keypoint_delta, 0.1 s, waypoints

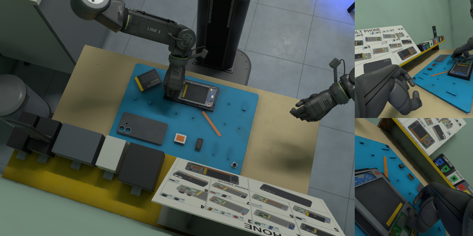R -35 1030 444, -10 99 -14, -19 -16 -97, 5, tips 15 27 90, 15 52 92, 6 36 62, -8 34 55, -18 34 49. L 322 924 344, -48 86 15, 66 25 70, 5, tips 14 -27 91, 15 -52 91, 5 -37 62, -9 -34 55, -18 -33 50. Base. Camera 1068, -3 95 33, 100 3 0

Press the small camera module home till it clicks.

R497501496506501504508504513t499504500i500495500m500500500r499500499l500500501 L500499500497500497503502504t500500499i500500501m500500500r500500500l500500500 B500500500
